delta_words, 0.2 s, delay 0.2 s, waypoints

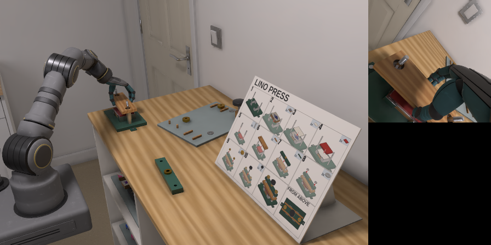R -289 626 1536, 2 100 -5, 92 0 40, 55, tips 13 6 104, 20 74 105, 6 74 105. Base. Camera 1652, -3 43 90, 100 7 0

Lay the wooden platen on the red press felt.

R right 1 down 2 away 1 ccw 1 close 15t500504500i500498500m500499500 B500499500
